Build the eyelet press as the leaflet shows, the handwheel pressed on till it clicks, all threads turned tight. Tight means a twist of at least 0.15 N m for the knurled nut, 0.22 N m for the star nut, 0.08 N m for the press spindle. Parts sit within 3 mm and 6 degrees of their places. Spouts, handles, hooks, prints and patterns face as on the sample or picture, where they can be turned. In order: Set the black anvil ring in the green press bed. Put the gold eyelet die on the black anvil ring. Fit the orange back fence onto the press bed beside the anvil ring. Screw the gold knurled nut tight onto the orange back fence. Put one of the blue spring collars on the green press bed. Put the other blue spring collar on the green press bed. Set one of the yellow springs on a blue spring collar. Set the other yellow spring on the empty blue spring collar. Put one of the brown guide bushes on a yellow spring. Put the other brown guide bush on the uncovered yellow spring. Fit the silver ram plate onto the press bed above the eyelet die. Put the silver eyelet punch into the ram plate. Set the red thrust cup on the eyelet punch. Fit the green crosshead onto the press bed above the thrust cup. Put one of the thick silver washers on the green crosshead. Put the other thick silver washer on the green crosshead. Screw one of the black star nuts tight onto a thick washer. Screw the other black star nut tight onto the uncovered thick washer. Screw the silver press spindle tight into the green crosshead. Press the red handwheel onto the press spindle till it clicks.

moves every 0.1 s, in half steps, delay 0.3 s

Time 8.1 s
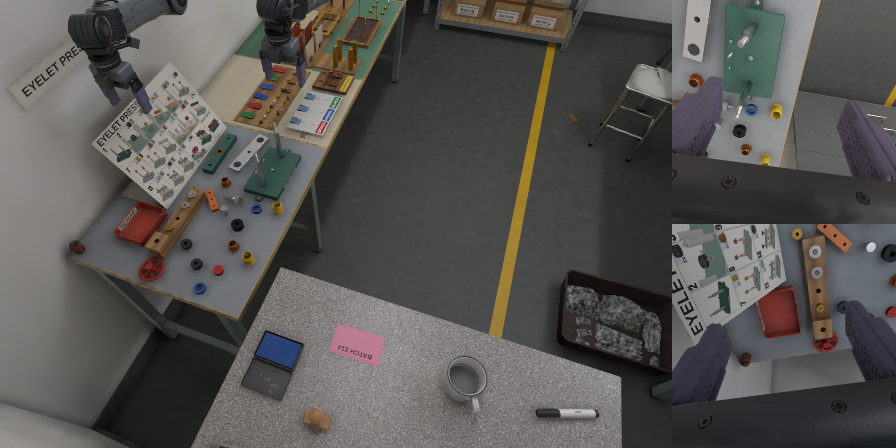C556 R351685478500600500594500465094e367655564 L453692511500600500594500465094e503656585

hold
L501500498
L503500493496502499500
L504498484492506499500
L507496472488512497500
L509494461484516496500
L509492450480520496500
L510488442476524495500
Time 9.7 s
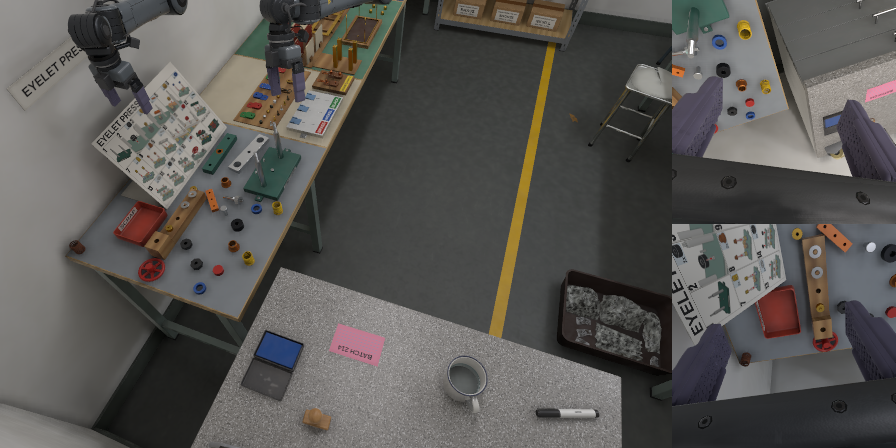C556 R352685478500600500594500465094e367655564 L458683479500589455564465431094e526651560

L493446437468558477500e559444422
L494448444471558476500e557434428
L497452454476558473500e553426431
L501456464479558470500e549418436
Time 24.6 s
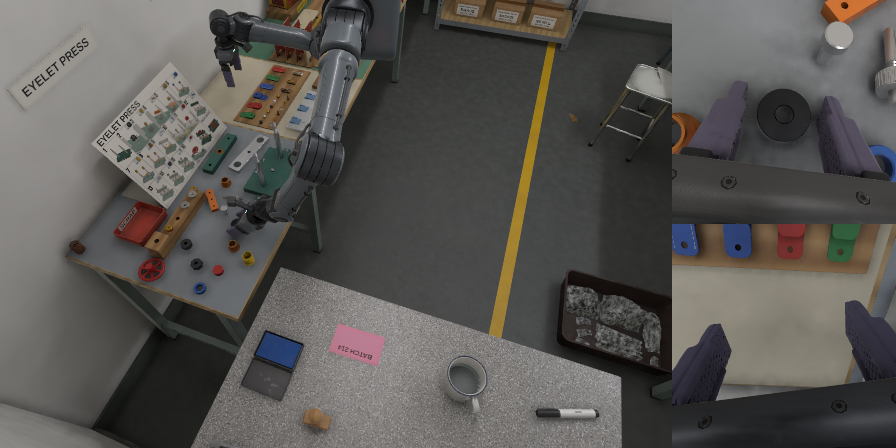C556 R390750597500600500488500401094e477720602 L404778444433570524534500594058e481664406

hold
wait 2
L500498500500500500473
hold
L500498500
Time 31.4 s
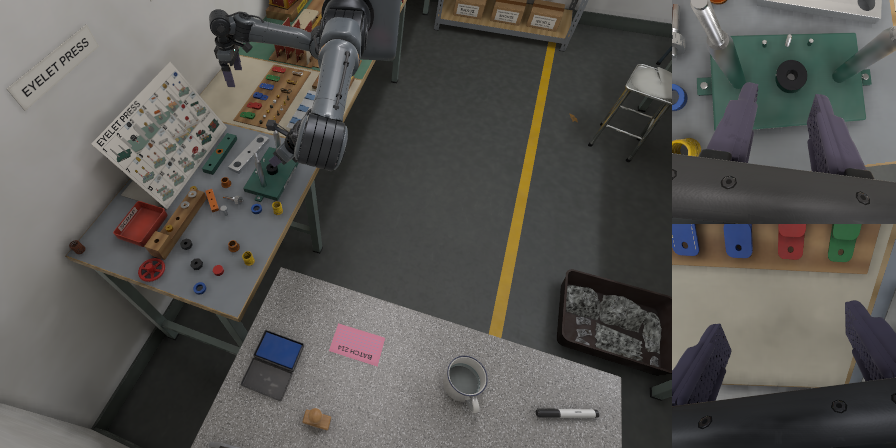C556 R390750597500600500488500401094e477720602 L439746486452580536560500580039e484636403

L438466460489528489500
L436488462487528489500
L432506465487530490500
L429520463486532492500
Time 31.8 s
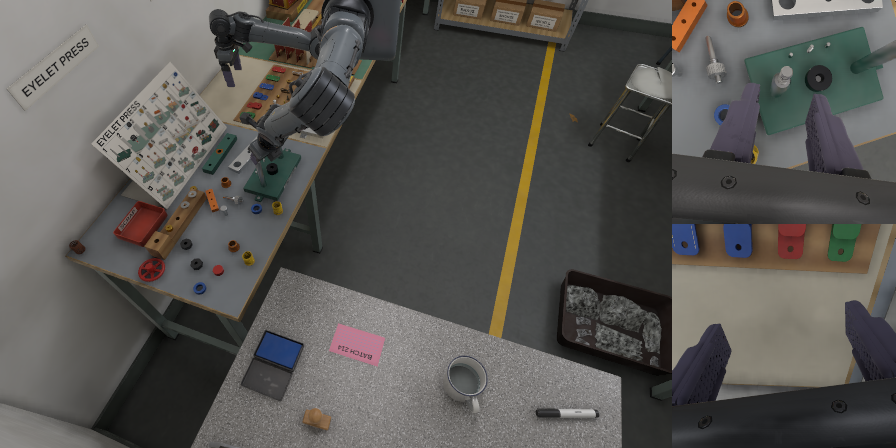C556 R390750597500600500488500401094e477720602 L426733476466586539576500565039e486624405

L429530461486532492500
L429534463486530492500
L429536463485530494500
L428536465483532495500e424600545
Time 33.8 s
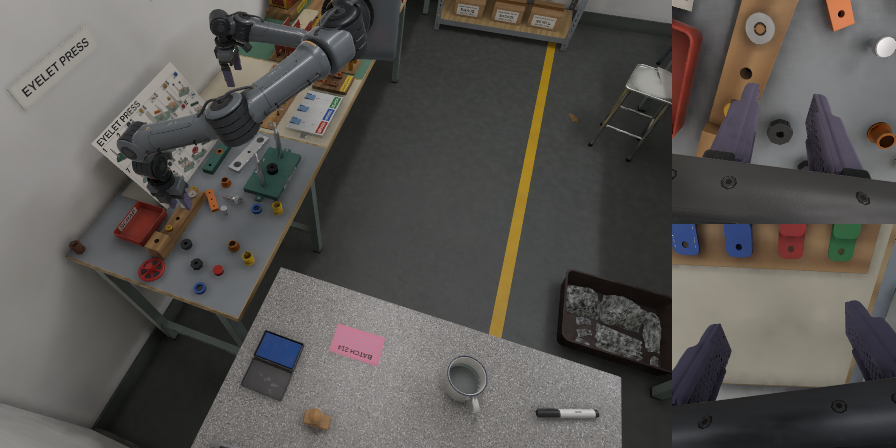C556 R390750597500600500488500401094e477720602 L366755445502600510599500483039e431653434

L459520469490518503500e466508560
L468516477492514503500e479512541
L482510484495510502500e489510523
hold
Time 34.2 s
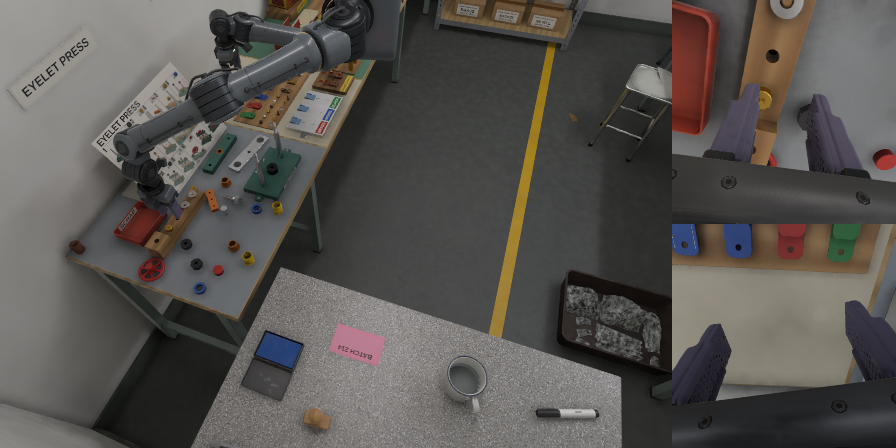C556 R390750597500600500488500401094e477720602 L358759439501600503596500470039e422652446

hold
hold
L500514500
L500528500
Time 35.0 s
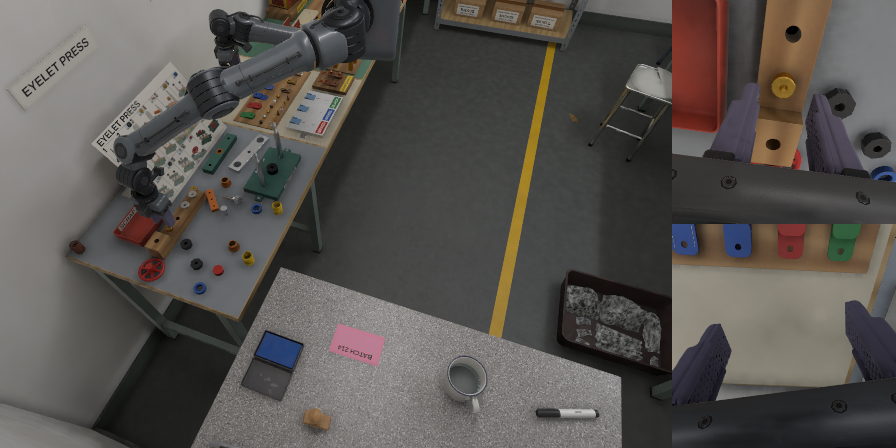C556 R390750597500600500488500401094e477720602 L354765437500600500594500465039e420658452

L500512500
hold
hold
L500500500500500500473
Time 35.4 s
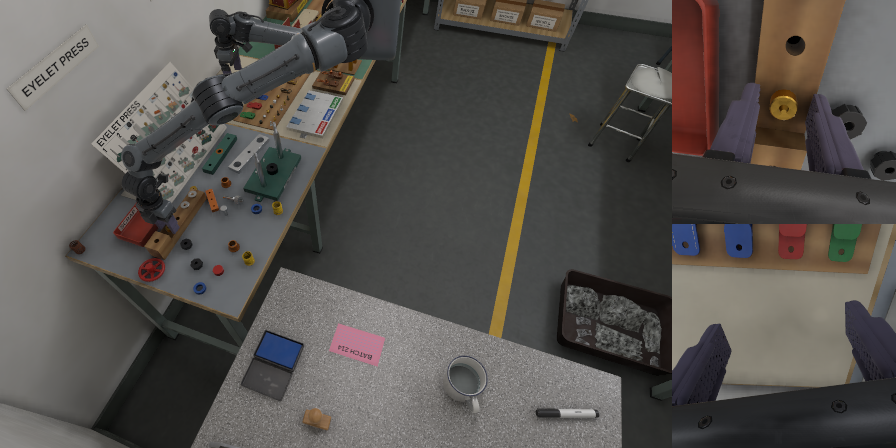C556 R390750597500600500488500401094e477720602 L355772437500600500594500465039e420664456

hold
hold
hold
hold
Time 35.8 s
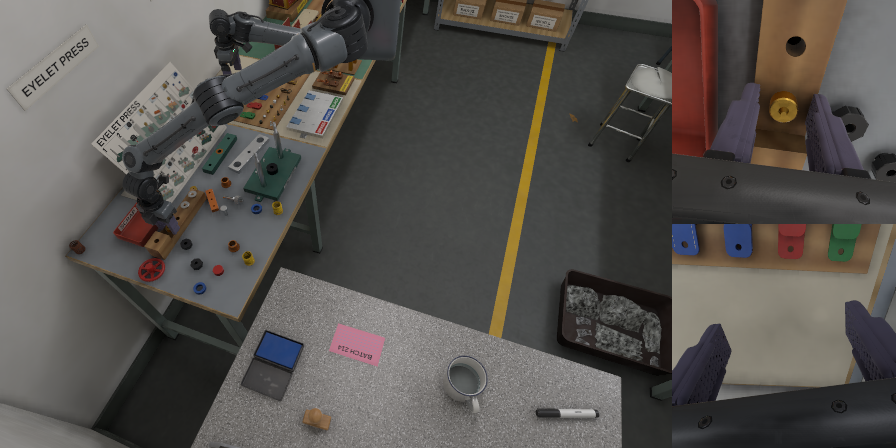C556 R390750597500600500488500401094e477720602 L354772437500600500594500465039e420664456

hold
hold
L500500500500500500490
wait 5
L500482500
L500464500
L505448504
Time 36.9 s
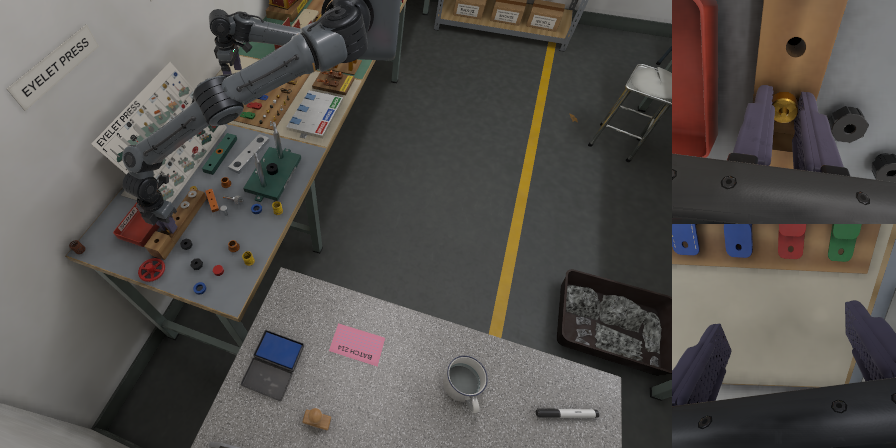C556 R390750597500600500488500401094e477720602 L354772437500600500594500465020e420664456

L516444513
L534458533
L551476550
L560490565
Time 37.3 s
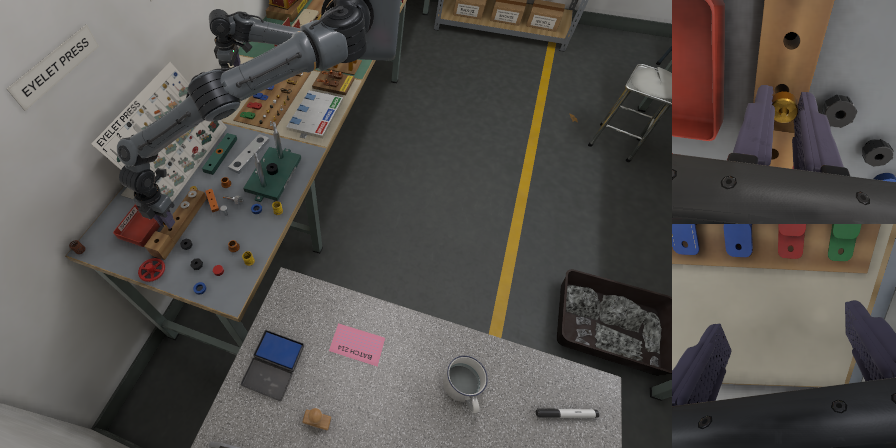C556 R390750597500600500488500401094e477720602 L356762438500600500594500465020e421652448

L565496575501498498500
L563498579501494498500
L563498579500490500500
L562498578500484500500
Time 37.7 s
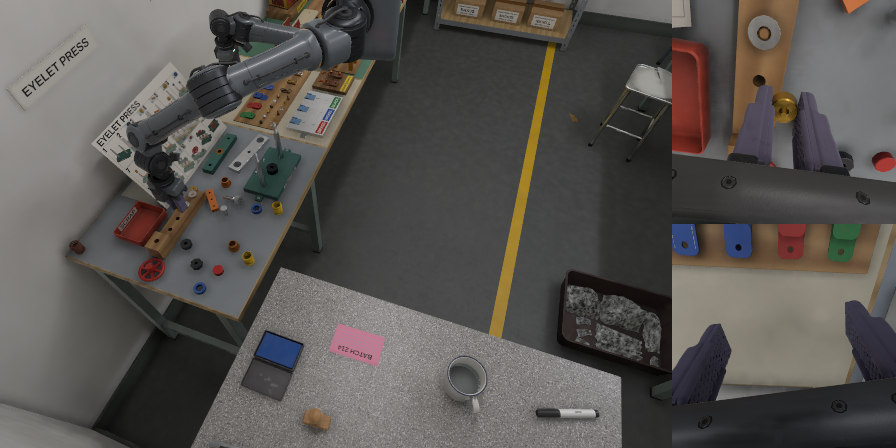C556 R390750597500600500488500401094e477720602 L369759451500600500594500465020e427644438

L561498580501482498500e506512490
L561498580501482498500e504514495
L563498579500480500500e500512500
L565498575500480500500e495506507
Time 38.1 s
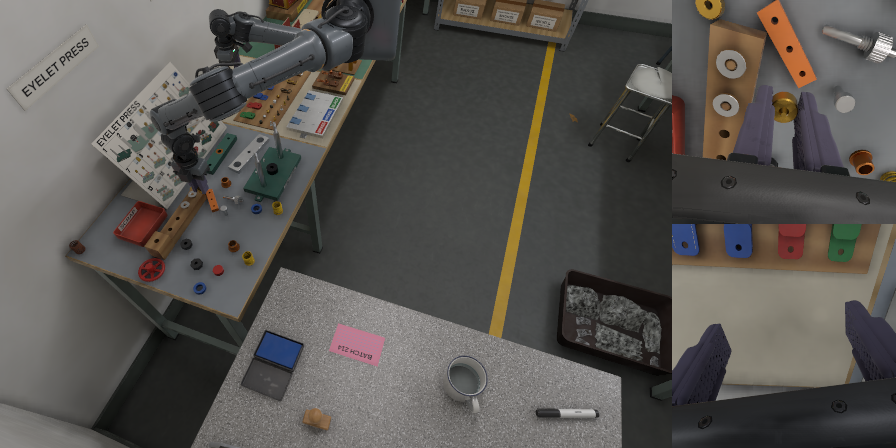C556 R390750597500600500488500401094e477720602 L382758469500600500597500476020e430643434

L566500573501482498500
L570498568501482498500
L576498564500480500500
L583498557500480500500
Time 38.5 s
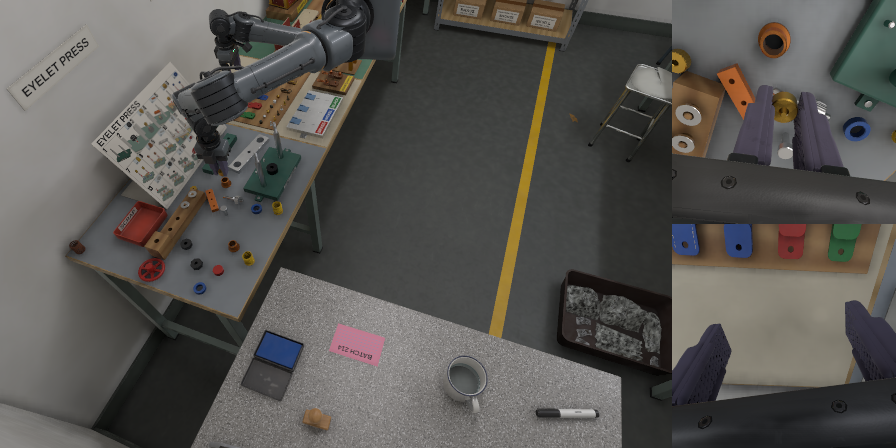C556 R390750597500600500488500401094e477719602 L397758486500600499600500490020e429645435

L586498545500480500500
L588500526500482500500
L584504510501484498500
L568518497501486498500e507516492
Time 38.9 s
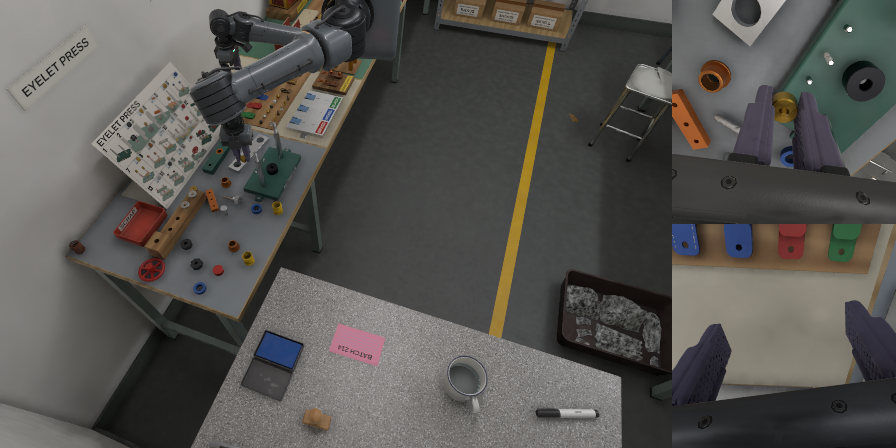C556 R390750597500600500488500401094e477719602 L415757498500600499600500505020e427648438

L546532492500490500500e506522496
L524534494e503520497
L510528497
L501516498
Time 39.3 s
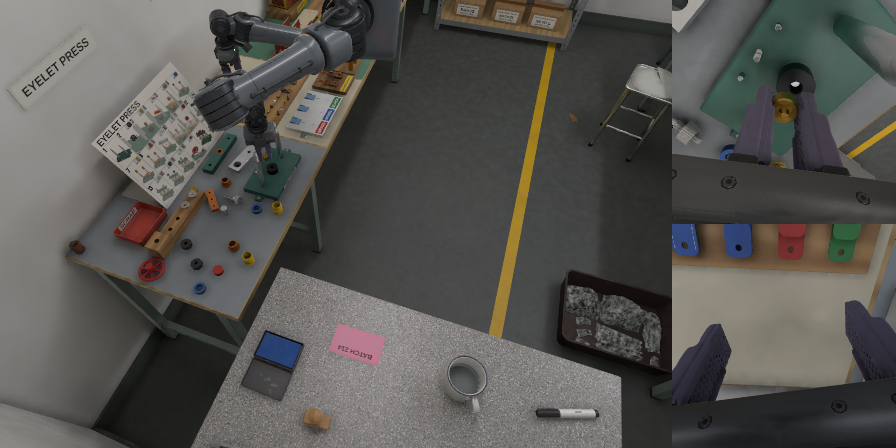C556 R390750597500600500488500401094e477720602 L430761499500600500599500516020e428653436

hold
hold
hold
L500502500
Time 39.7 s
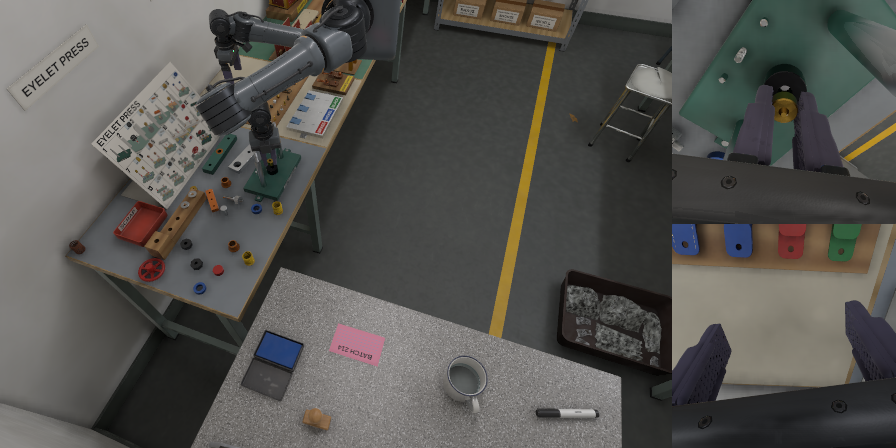C556 R390750597500600500488500401094e477720602 L431765499500600500599500516020e429655437

L500506500
L502510501
L500512500
L500510500
L500510500
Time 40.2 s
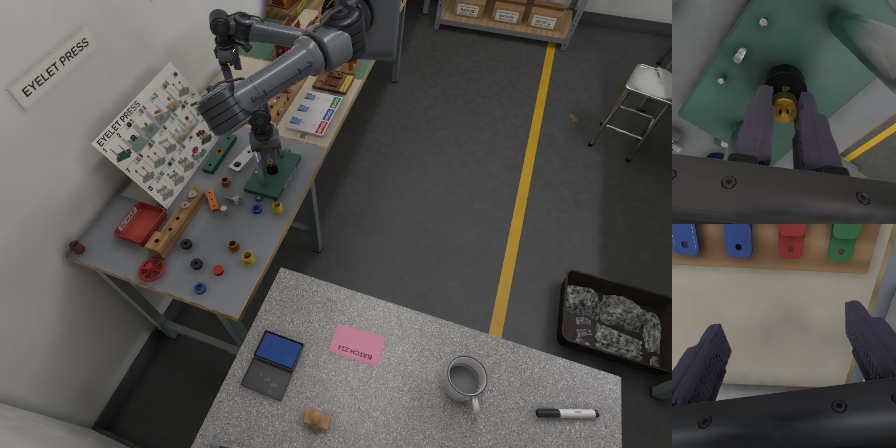C556 R390750597500600500488500401094e477720602 L431766499500600500599500516020e429656437

L500510500
L500510500
L500510500
L500506500
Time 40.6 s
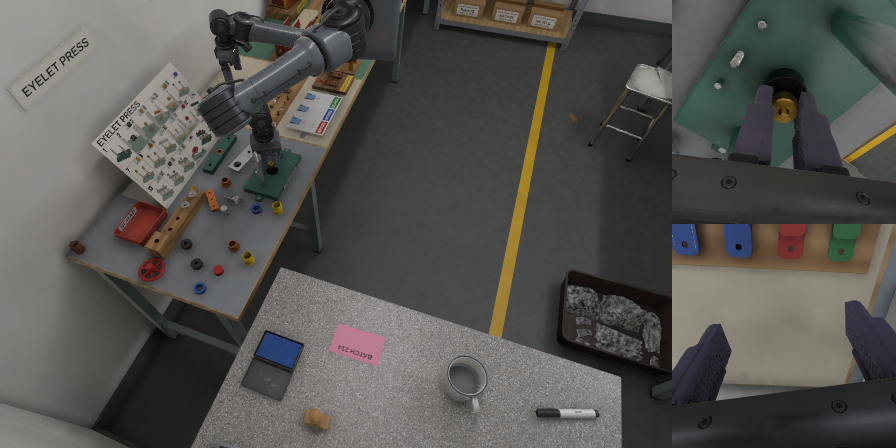C556 R390750597500600500488500401094e477720602 L431769499500600500599500516020e428657438

L500502500
hold
hold
L500502500500498500512
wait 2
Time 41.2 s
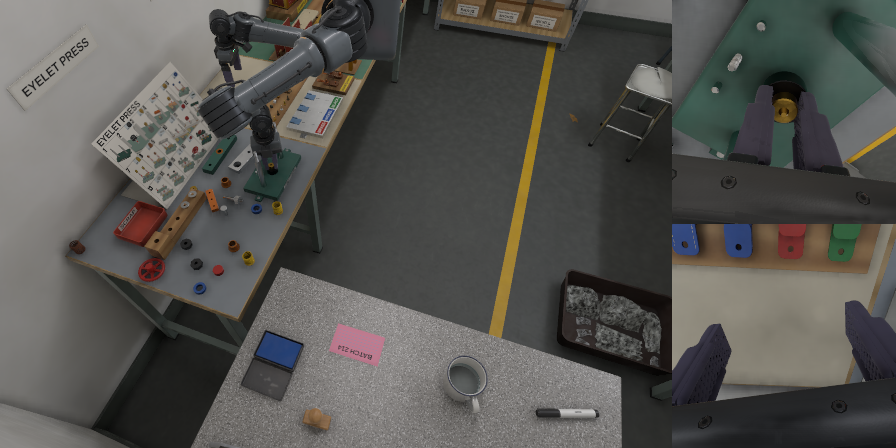C556 R390750597500600500488500401094e477720602 L431770499500600500599500516020e428658438

hold
hold
hold
L500480500
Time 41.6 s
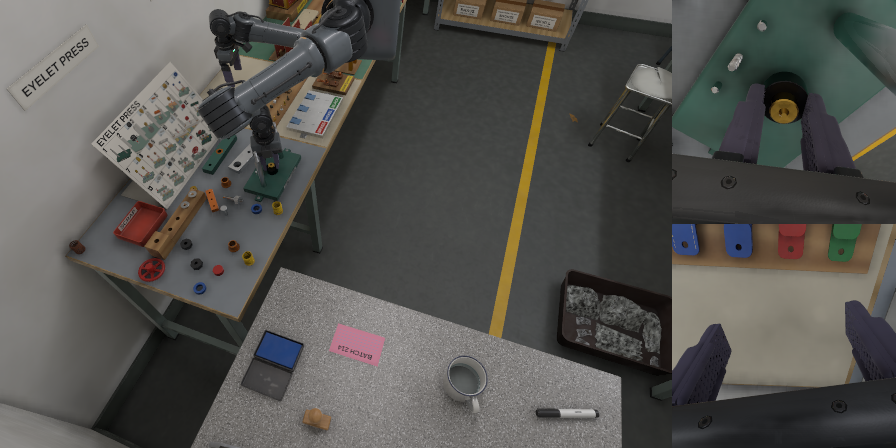C556 R390750597500600500488500401094e477720602 L431770499500600500599500517032e428658438

L499460502
L490446503
L481442505
L462456509
L440478511500500500510e487476512
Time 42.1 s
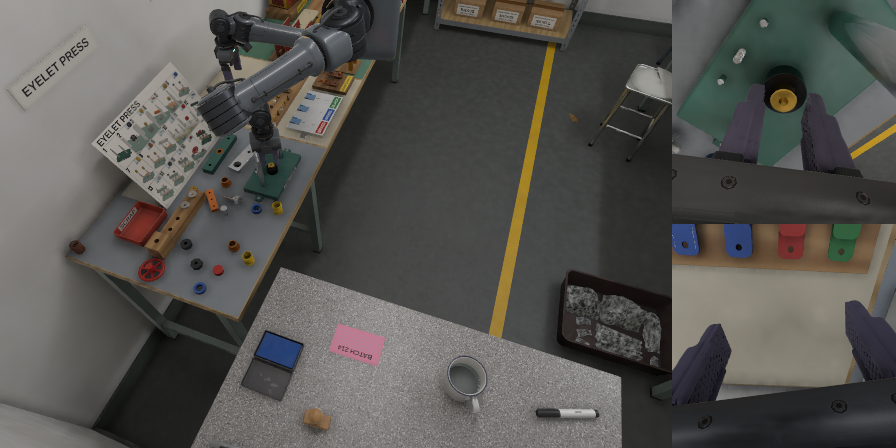C556 R390750597500600500488500401094e477720602 L430763499500600500599500517032e429654436

L420502501500498500500e488488515
L410520484500496500500e493496508
L416524458500492500500
L426524438500488500500
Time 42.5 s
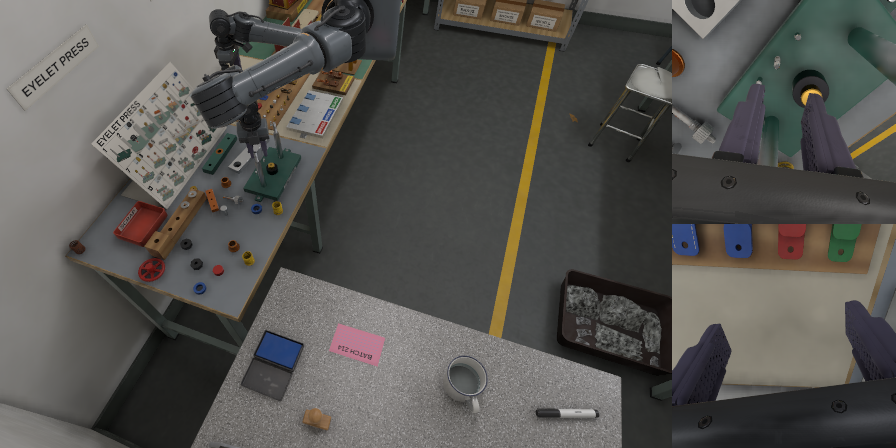C556 R390750597500600500488500401094e477720602 L418757500500600500598500517032e427649438

L435524425500484500500
L444524418502484501500
L448522415502486501500
L450522416500486500500
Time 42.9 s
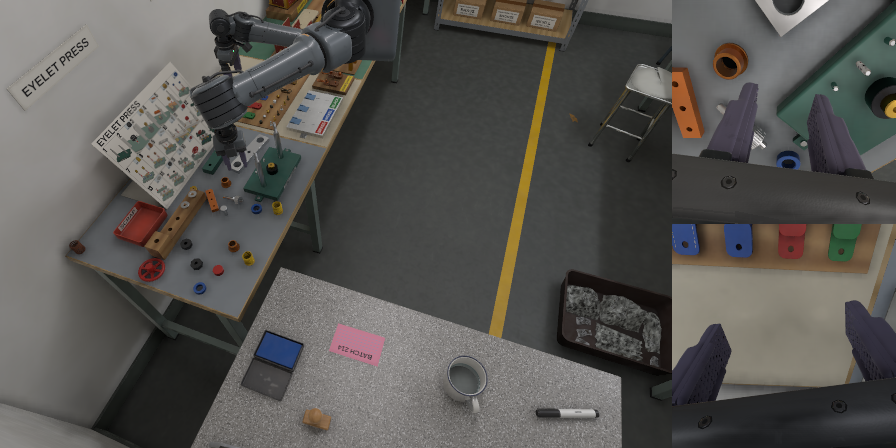C556 R390750597500600500488500401094e477720602 L401763488501600500597499526042e429650435

L451520427499488502500
L456518442499490502500
L466512461500492500500
L475508477
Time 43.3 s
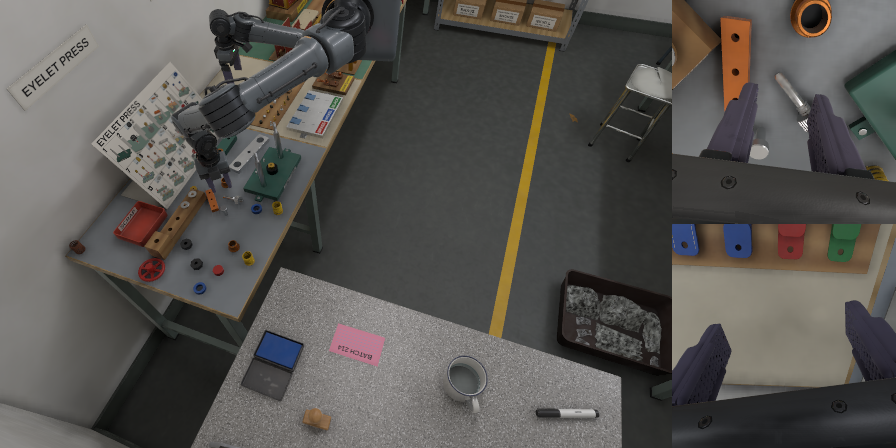C556 R390750597500600500488500401094e477720602 L389768470500600501593499536042e433652431

L487504490499498502500
hold
hold
hold
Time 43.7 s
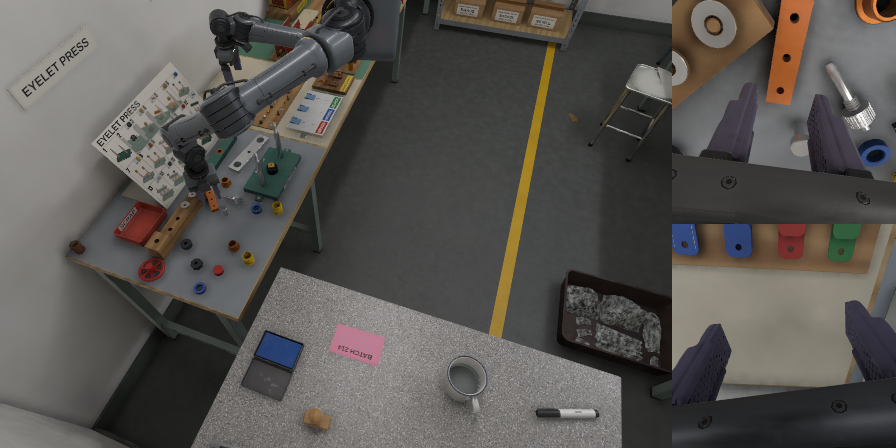C556 R390750597500600500488500401094e477720602 L384770464500600501592500540042e432653432

L500512500
L500526500
L499538502
L499542502
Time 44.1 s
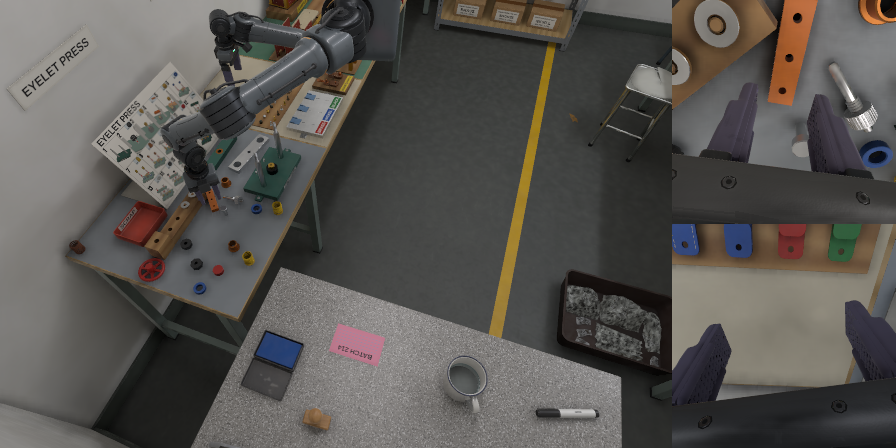C556 R390750597500600500488500401094e477720602 L384771464500600500592500540042e432654432

L500534500
L500524500e490508515
L500512500e494504509
L500502500500502500500e499502502
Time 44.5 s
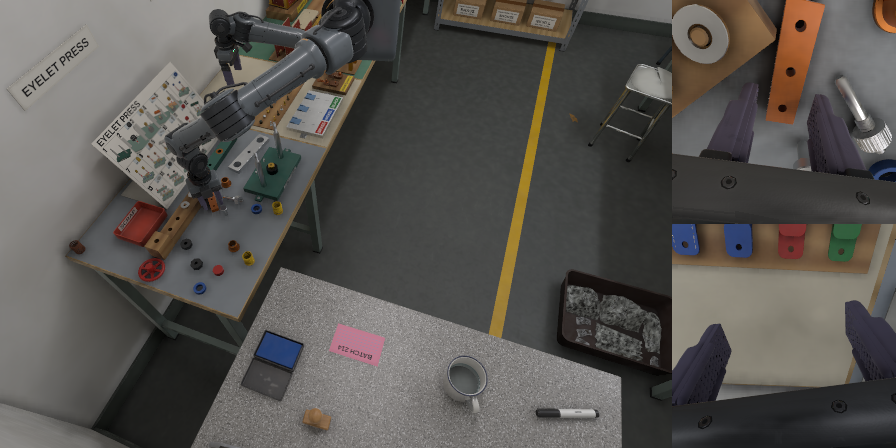C556 R390750597500600500488500401094e477720602 L384779464500600500592500540042e430658435

L503500499
L500500500500500500473
hold
hold
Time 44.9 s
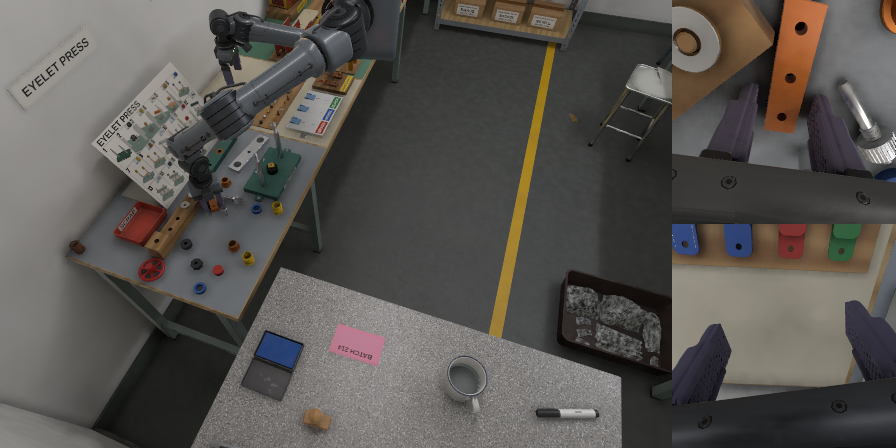C556 R390750597500600500488500401094e477720602 L384780464500600500592500539042e430659437

hold
hold
hold
hold
hold
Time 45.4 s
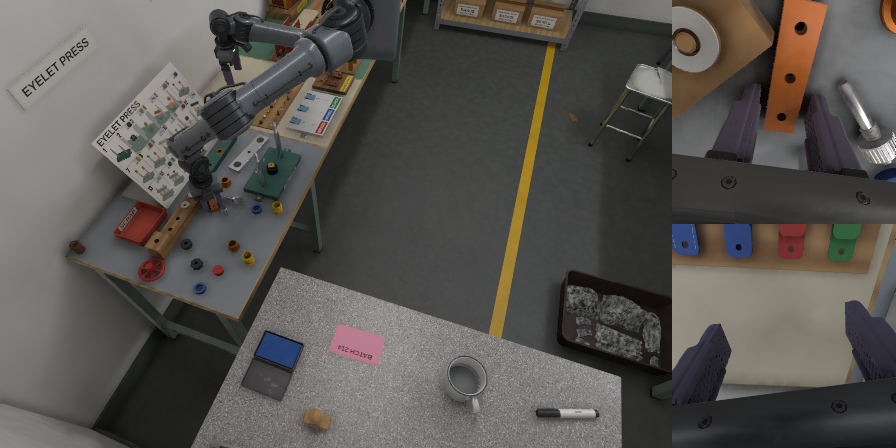C556 R390750597500600500488500401094e477720602 L384780464500600500592500539024e430659437

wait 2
L498482499
L500462500
L500440500
L503428503500502500500
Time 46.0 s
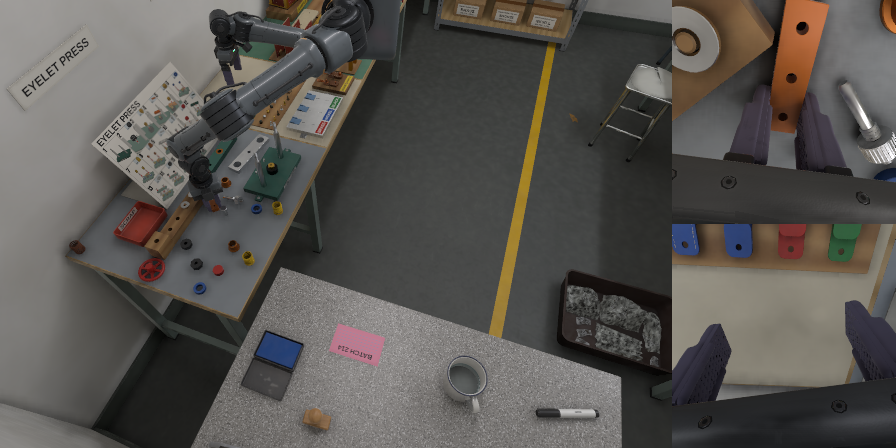C556 R390750597500600500488500401094e477720602 L384779464500600500592500539023e430658436

L511434515500508500500
L521450530500514500500
L526470553501522498500
L526484570501530498500
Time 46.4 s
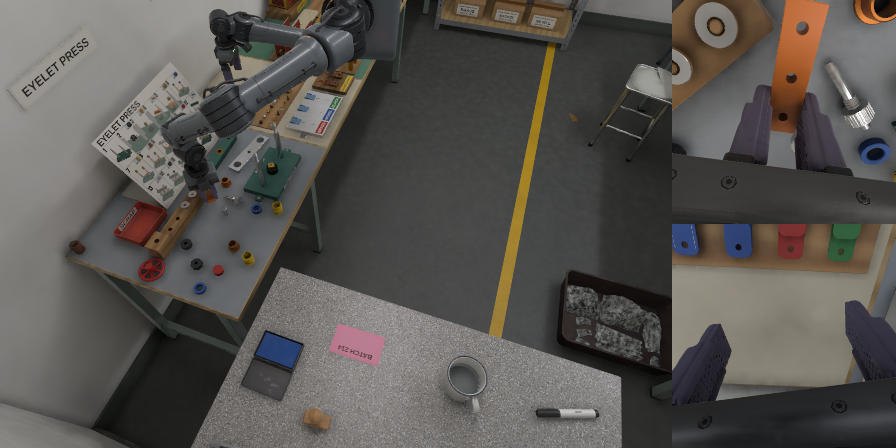C556 R390750597500600500488500401094e477720602 L385765465499600500593500537023e433650431

L524492581500532500500
L525494583500532500500e470494538
L530494581500534500500e469492541
L537492575500534500500
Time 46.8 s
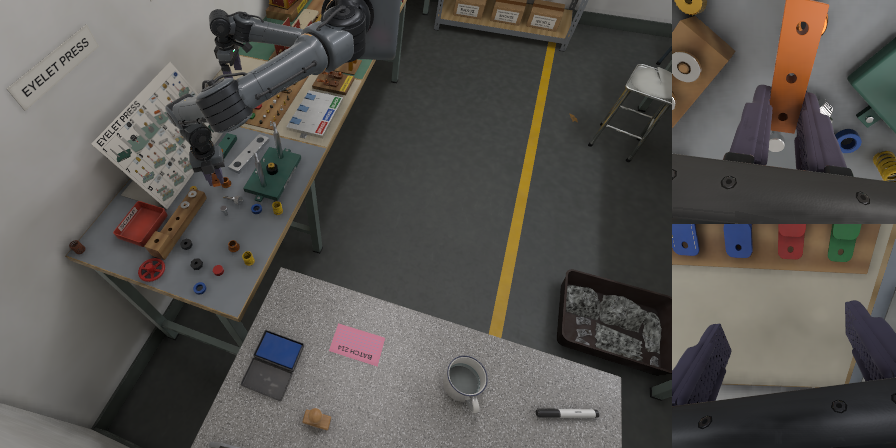C556 R390750597500600500488500401094e477720602 L390760479500600500599500517023e430648434

L551492561501534498500
L565492543501532498500
L574496519500532500500
L574502499500530500500
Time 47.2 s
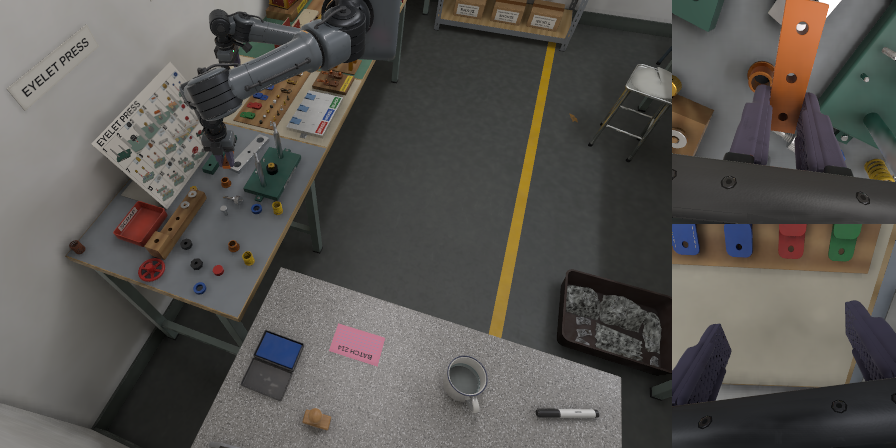C556 R390750597500600500488500401094e477720602 L399759496500600500600500491023e425647441

L559518491501524498500
L542532491501518498500
L522534494e510532491
L508528497e509532493
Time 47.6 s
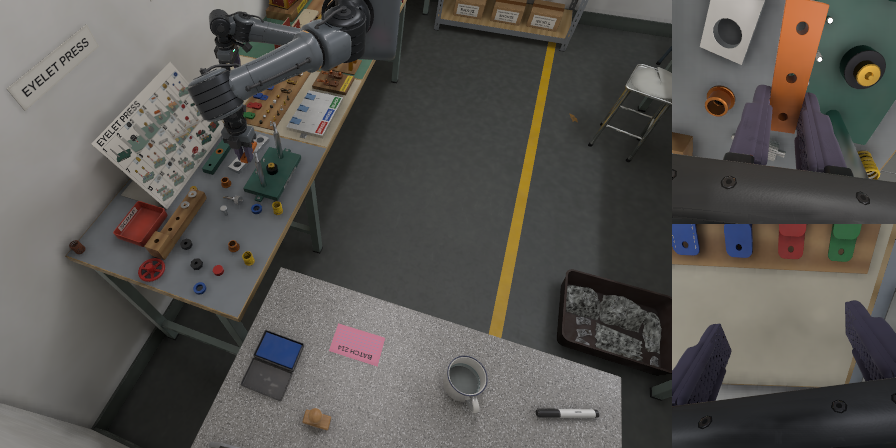C556 R390750597500600500488500401094e477720602 L414760497500600500595500469023e426647439

L503516497
L500504500501502503500
hold
L500500500500500500500
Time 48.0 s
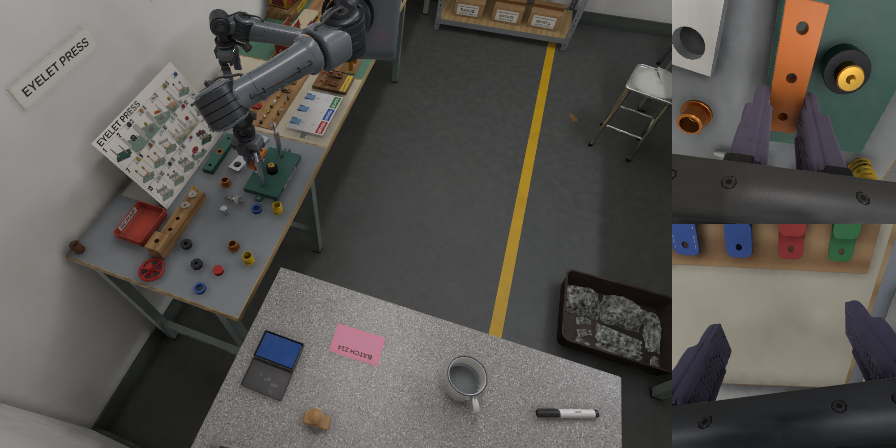C556 R390750597500600500488500401094e477720602 L417766496501600500594499466023e428653437

hold
L500504500
L498508499
L500510500
L500510500
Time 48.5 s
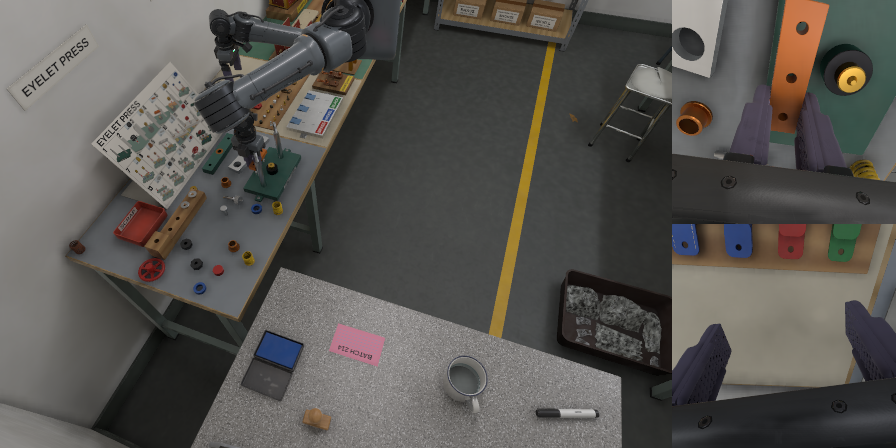C556 R390750597500600500488500401094e477720602 L417766496500600500594500465023e428653437

L500512500
L500512500
L500510500
L500510500
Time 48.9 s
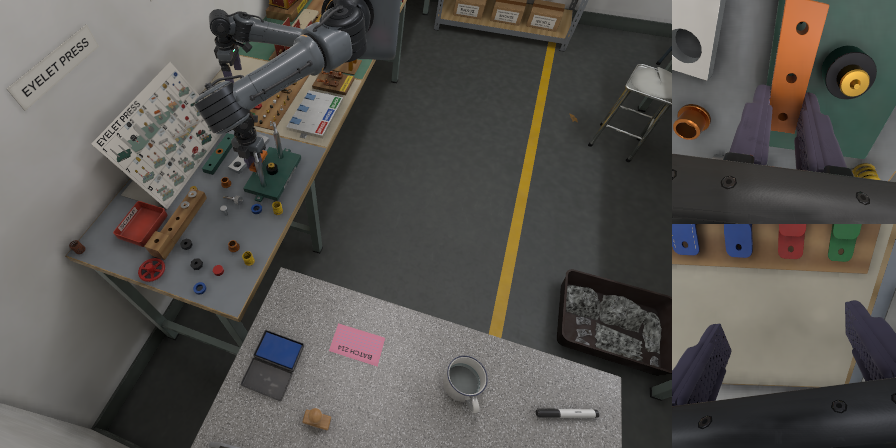C556 R390750597500600500488500401094e477720602 L417768496500600500594500465023e428655438

L498510499
L500510500
L500510500
L500512500
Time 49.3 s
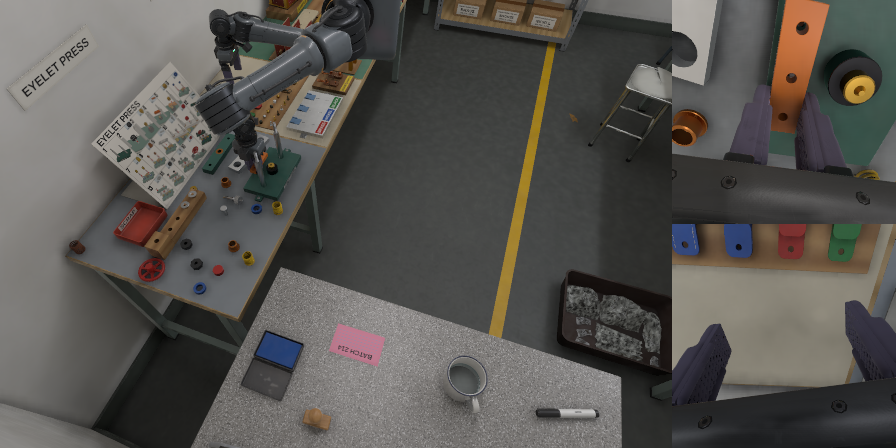C556 R390750597500600500488500401094e477720602 L417771496500600500594500465023e428656439

L500512500
L500510500
L498508499
hold
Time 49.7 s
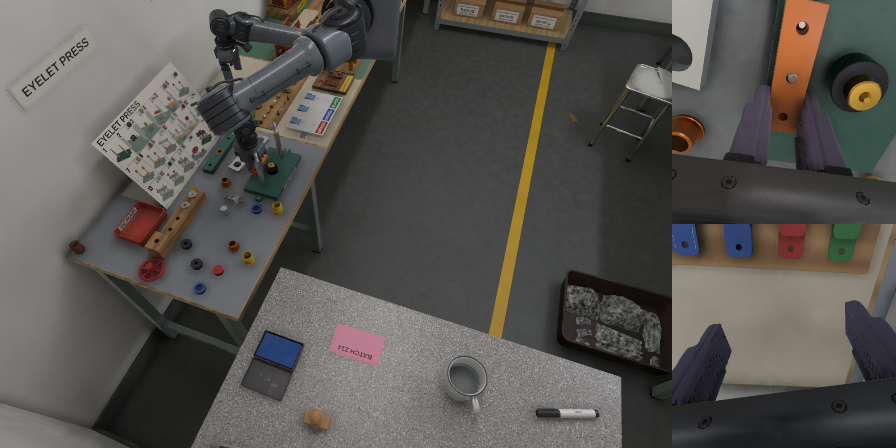C556 R390750597500600500488500401094e477720602 L417774496500600500594500465023e427658439

hold
hold
L500502500500500500510
L500502500500500500505
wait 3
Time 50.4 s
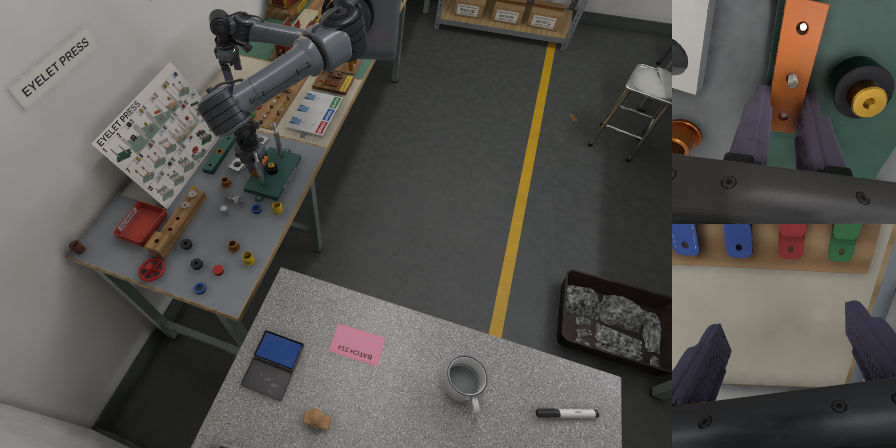C556 R390750597500600500488500401094e477720602 L417775496500600500594500465023e427658440

hold
hold
hold
L500482500
